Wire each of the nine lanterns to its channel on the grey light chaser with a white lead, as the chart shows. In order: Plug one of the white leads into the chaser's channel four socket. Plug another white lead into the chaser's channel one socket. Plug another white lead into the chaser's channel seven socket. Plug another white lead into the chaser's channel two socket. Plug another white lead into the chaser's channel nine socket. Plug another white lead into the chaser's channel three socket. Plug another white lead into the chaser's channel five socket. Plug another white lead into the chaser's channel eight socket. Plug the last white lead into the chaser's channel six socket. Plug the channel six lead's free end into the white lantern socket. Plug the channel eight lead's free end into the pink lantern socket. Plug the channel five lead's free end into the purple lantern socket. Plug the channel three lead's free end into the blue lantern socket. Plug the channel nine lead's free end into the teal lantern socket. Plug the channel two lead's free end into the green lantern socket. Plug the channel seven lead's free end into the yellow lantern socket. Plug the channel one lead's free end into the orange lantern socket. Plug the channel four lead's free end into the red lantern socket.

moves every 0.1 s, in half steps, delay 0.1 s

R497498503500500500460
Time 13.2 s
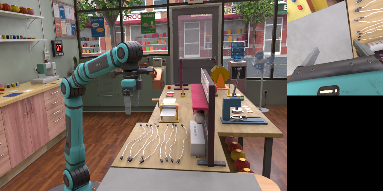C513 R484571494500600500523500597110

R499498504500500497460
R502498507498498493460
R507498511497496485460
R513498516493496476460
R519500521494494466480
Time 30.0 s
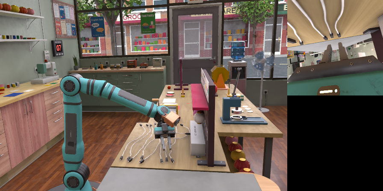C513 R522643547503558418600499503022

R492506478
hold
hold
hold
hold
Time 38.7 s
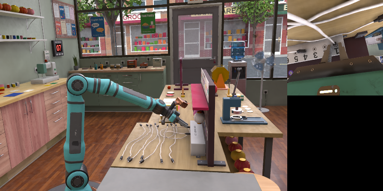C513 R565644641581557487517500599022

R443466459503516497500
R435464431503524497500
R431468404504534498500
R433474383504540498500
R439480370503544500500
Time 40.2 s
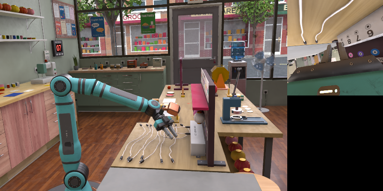C513 R535638573547558434584495555022

R469518368496552505500
R472524373496550505500
R476528387496546505500
R483528404496536505500
R488524426496526505500
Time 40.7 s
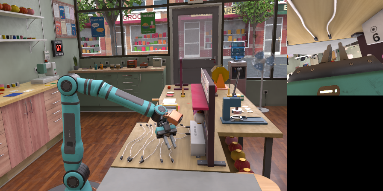C513 R529642548521558421597498524022

R494518448497516503500
R497510469
hold
hold
hold
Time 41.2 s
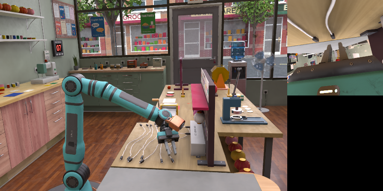C513 R528645539512558419599500515022

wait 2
R497504500
R497512500
R497524500
R497532500
R496532502
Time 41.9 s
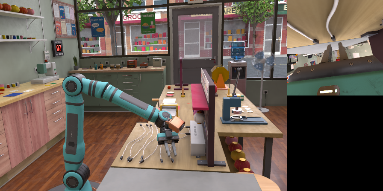C513 R528648539512557419599500515022

R496526502
R499516502500502500500
hold
hold
hold
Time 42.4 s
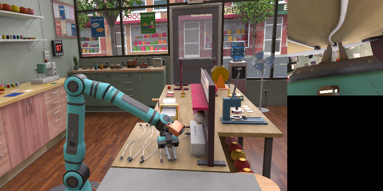C513 R528653539511557419599500514022

R497496500
hold
R497496500500500500478
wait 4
R500492500498498499500
R500484500498496496500
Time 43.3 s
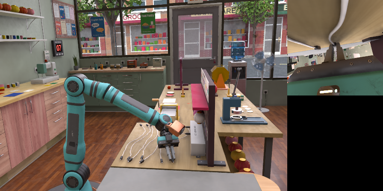C513 R528652539511558419599500514010

R497474500496492492500
R497462500494486485500
R499454502492478478500
R501446506490472474500
R501442514490466474500
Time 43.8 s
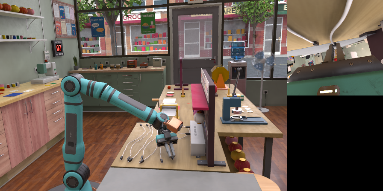C513 R528647539521554418598494521010

R504444527490462474500
R508448538492458475500
R511454550492456478500
R513462557494454479500
R515472564496452483500
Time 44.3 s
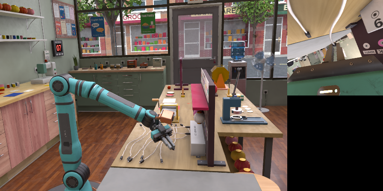C513 R530637545550543424587480546010

R518482569497450487500
R520490576499450492500
R522496577499450494500
R523504579500450500500
R527510577500450503500
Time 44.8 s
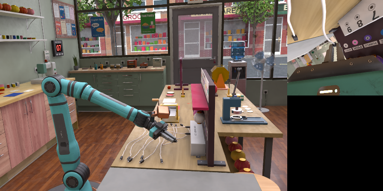C513 R534633558575536445565474572010

R530516577502450507500
R534522575504450511500
R537530572504452517500
R540536564505454519500
R545538552503458521500
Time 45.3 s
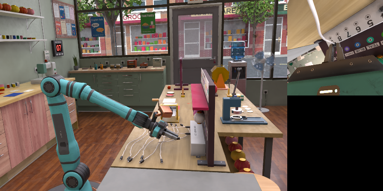C513 R540637574587540473538476589010

R548536539502462523500
R544532526502470523500
R538524513502478520500
R529514506
R522506502501494506500
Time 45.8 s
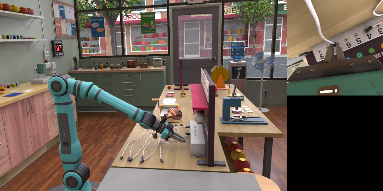C513 R549645581584554495519479596010

hold
hold
hold
R500496500
hold
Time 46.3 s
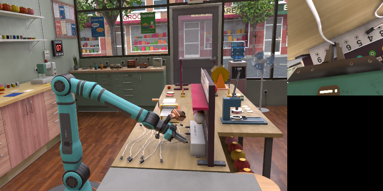C513 R552646582583556498517479596010

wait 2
R500496500
R503494500
R510494498500498500500
R518494497
R524496496
R527498496
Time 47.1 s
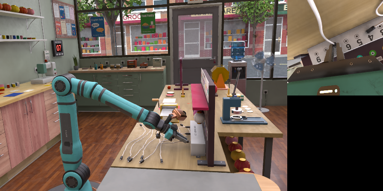C513 R554645581583556498516479596010

R525496495
R524496496
R520496498
hold
hold
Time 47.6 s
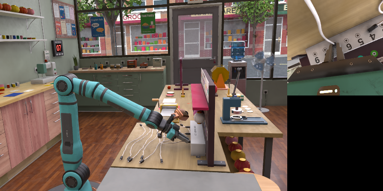C513 R556645581582557499516479596010

hold
R508496499
R499496502
R497496500
R497496500
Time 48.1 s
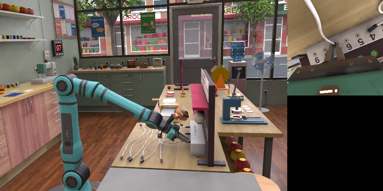C513 R556645581582557499516479596010

hold
hold
R497496500500502500512
hold
hold
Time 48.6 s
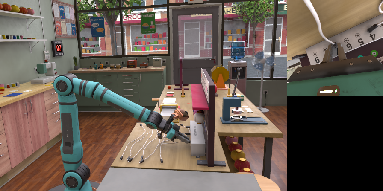C513 R556645581582557498516479596022

hold
R497496500
R494494501
R484488500500502497500
R474482500499506492500
R461476497499512486500
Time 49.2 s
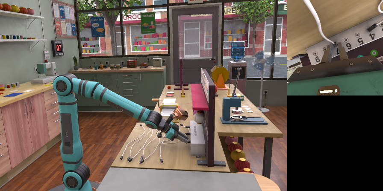C513 R555645581583556498517479596022

R451470491500520482500
R443468484498528477500
R438470475498536477500
R434474467498542477500
R432480457497548482500
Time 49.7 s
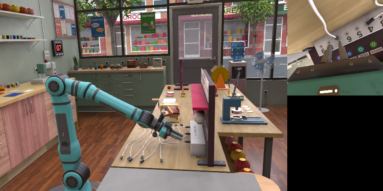C513 R546639579588545485528477593022

R433484450496550486500
R435488447496552492500
R438492444498552496500
R440496443498552499500
R443500443499552504500
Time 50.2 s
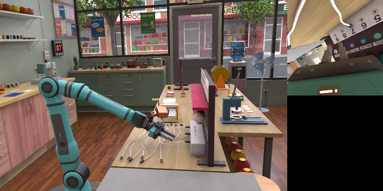C513 R533636569582536456555474580022

R448502444501552508500
R454504446501552511500
R456508446503552513500
R461510447504552517500
R464512447506550518500
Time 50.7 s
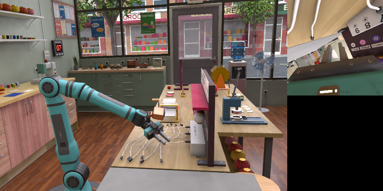C513 R523637558560540430580477555022

R469514449506548521500
R473518452508548522500
R477520455509546523500
R482522459511544525500
R486520463511538525500
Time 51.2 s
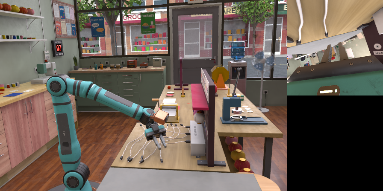C513 R517640548528550418596488525022

R491518464509532520500
R493516468507522514500
R494512472504514508500
R495506481
hold
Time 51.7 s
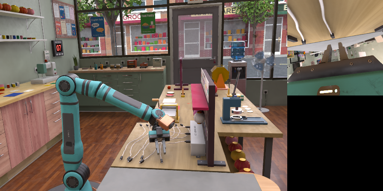C513 R515645541504557418600499504022

hold
hold
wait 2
R498504499
R497512500
R497524500
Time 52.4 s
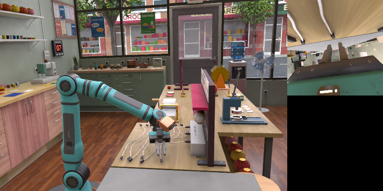C513 R515645539502557418600500503022

R497532500
R497532500
R497528500
hold
hold
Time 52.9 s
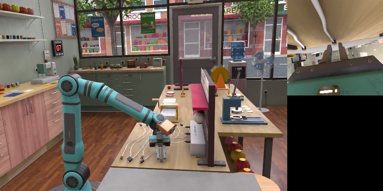C513 R514651539502557418600500503022

hold
hold
R499498502500500500478
hold
hold
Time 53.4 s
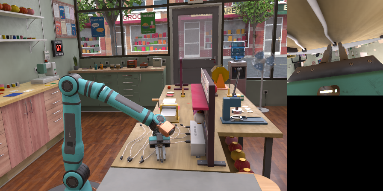C513 R514652539502557418600500503012

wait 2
R498494499
R498486499501500498500
R499470502502496494500
R499454504500492490500
R503432513501484486500
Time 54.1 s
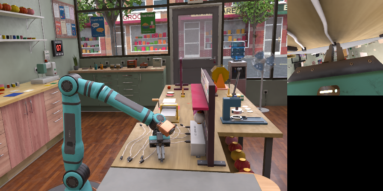C513 R514651539503558418600500503010

R507416524500478484500
R515404541501470483500
R522404562500462482500
R529412581500456484500
R535424599499452486500
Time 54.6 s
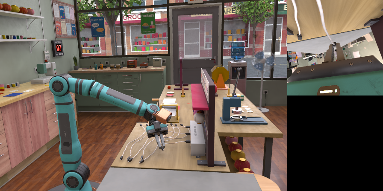C513 R517635545522557421598489519010

R541440611498452490500
R543456621498450493500
R546470626498450496500
R548480630497448497500
R549490633497448500500
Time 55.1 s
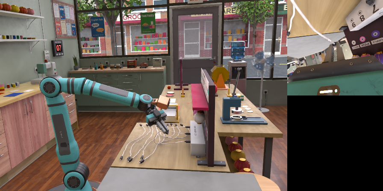C513 R525623567550553432585484550010

R550498634497448500500
R552508636496450502500
R554516635495450503500
R557524635495450503500
R557530632495452506500
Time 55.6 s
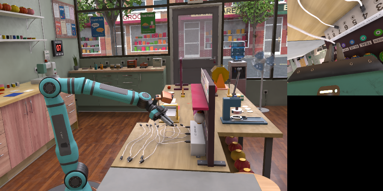C513 R535623593570552451563487576010

R558538631495454506500
R561548625494456508500
R562558616492458509500
R563568603492460509500
R560570581492464509500
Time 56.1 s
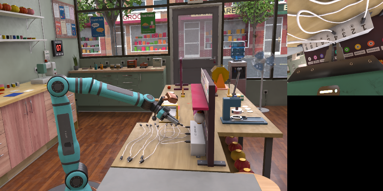C513 R547631619580554472537494593010

R556568561494470508500
R549556538495478506500
R539542522496486505500
R526524509
R517510501499496502500
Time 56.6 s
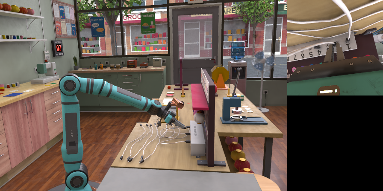C513 R559643631581557485519500598010

hold
hold
hold
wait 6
R503498497
R505498497
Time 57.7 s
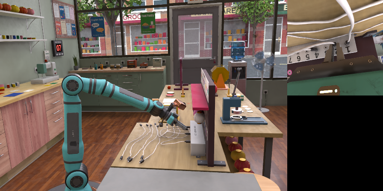C513 R561645631581558486517500599010

R514498496
R519496495
R522496495
R525496495501500498500
R526498493
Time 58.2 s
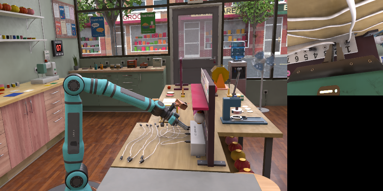C513 R563645631580558486517500599010

R526498493
hold
hold
hold
R508498496
R498498499
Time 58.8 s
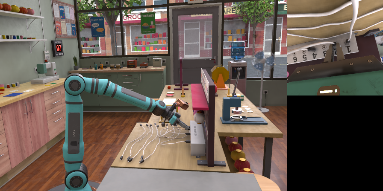C513 R565645631580559486517500599010

R497498497
R497498497
hold
hold
R498498496500500500512
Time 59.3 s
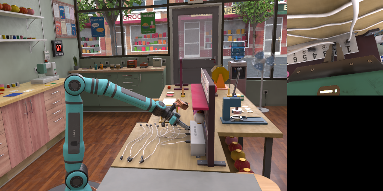C513 R565645631581558486517500599010

hold
hold
R497496500
R494494501
R492492501
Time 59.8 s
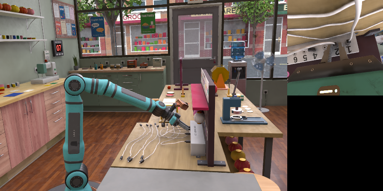C513 R565645631581558486517500599022

R483486499501500498500
R471480497503504497500
R453474488504510498500
R432470475504520498500
R415466456506528499500
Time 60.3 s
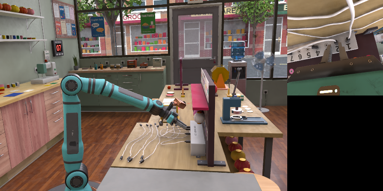C513 R560642630581557485520498598022

R404468437507538501500
R399474422509544502500
R397480411509548502500
R400486405507550501500
R402490402506550502500
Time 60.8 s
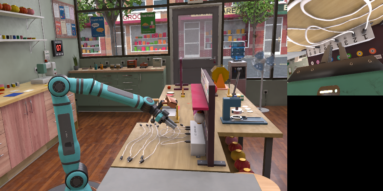C513 R541637616574559467545493589022

R408492401504552501500
R411496401504552501500
R412496402503552503500
R415500405503552503500
R417502406502552501500
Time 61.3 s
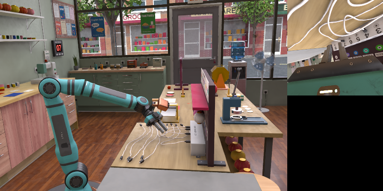C513 R523636597558561446573490568022

R421504407500552503500
R424504409500552503500
R426506411499552504500
R429508413497552503500
R432510413496552505500
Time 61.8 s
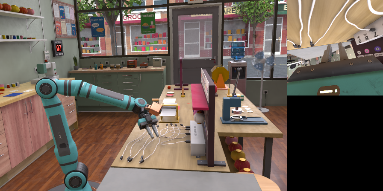C513 R508637578535562430592491538022

R436512417495552506500
R438516418495552506500
R443520422494552508500
R449524427492548509500
R458524434494542511500
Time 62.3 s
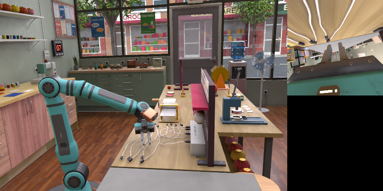C513 R495641562507561421600495504022

R467524442495534509500
R476520454496526507500
R484514466
R489508478497508503500
hold
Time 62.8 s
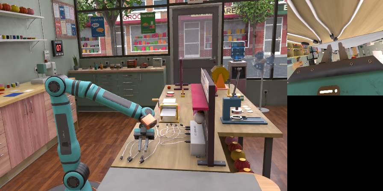C513 R490645552488558420599500485022

hold
hold
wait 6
R497504503
R496512502
R496524502
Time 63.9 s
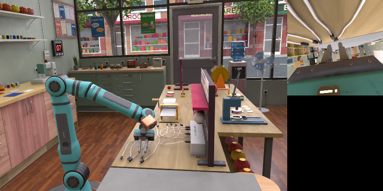C513 R489646551487558419599500484022

R496532502500502500500
R495530503
R496524502
R496514502
hold
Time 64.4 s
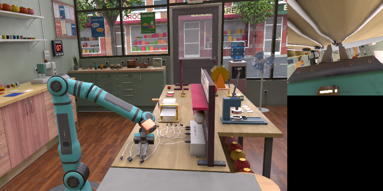C513 R489652551486558419599500483022

R499502502
hold
hold
R497498500500500500478
hold
hold
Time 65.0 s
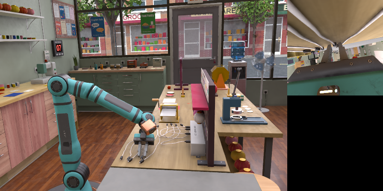C513 R489652551486558420599500483016

hold
R500496500
R500492500500500497500
R498484499498496493500
R498474499496490489500
R498464496493484484500
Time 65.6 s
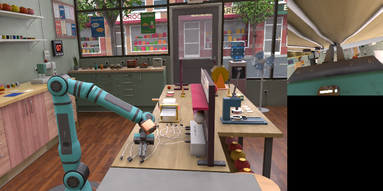C513 R489652551487558419599499483010

R499458494491476480500
R504452493489470475500
R505450491487464471500
R510446490486462470500
R518442494484460472500
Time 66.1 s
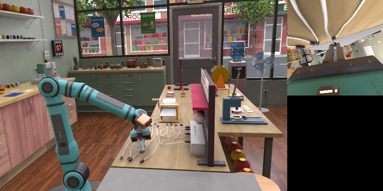C513 R490644550508553415599485500010

R528442497485458474500
R537442502485456477500
R549448507485454480500
R558456511486454483500
R568468517486452489500
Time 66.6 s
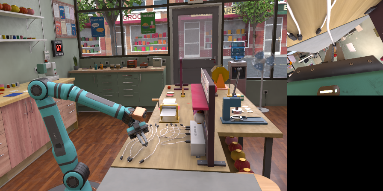C513 R496633549540540418591470530010

R574478520485450493500
R579490524486450499500
R582498526487450503500
R582508529489450507500
R582514529491450511500
